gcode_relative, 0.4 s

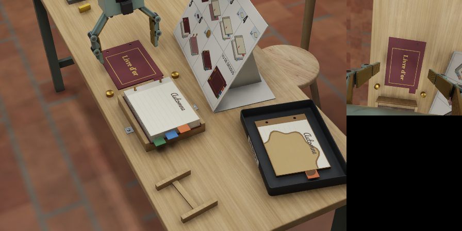R 823 -650 54, -1 2 -100, -100 0 1, 166. Camera 1245 753 1130, -27 -68 -68, -91 41 -5

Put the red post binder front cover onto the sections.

G91 G1 X0.3 Y-3.6 Z-13.0
